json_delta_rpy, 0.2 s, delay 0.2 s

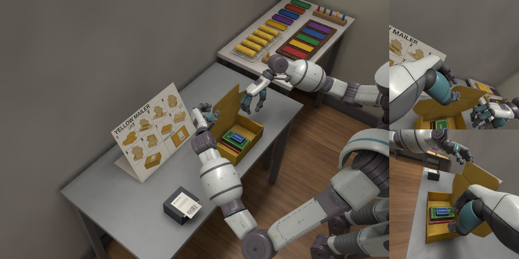R 673 -82 168, -12 25 -96, 49 86 16, 31, tips 22 33 153, 30 84 154, 6 86 154. L 758 147 290, 1 -94 -35, -100 0 -2, 24, tips 22 -36 153, 30 -80 155, 6 -80 155. Base. Camera 62 1145 1528, 41 -52 -75, -78 -62 0

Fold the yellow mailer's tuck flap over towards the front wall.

{"right": {"position": {"x": 6.0, "y": -11.6, "z": 24.5}, "rotation": {"roll": 7.8, "pitch": 7.9, "yaw": -10.2}, "grip": 0.17, "thumb": {"thumb_x": 0.5, "thumb_y": 5.5, "thumb_z": -1.1}, "index": {"index_x": 0.0, "index_y": -2.6, "index_z": -1.0}, "middle": {"middle_x": 0.0, "middle_y": -1.0, "middle_z": -0.5}}, "left": {"position": {"x": -0.3, "y": -12.6, "z": -1.9}, "rotation": {"roll": 0.1, "pitch": 0.5, "yaw": 0.0}, "grip": 0.16, "thumb": {"thumb_x": -0.1, "thumb_y": -1.9, "thumb_z": 0.0}, "index": {"index_x": 0.0, "index_y": 3.5, "index_z": 0.0}, "middle": {"middle_x": 0.0, "middle_y": 3.8, "middle_z": 0.0}}}
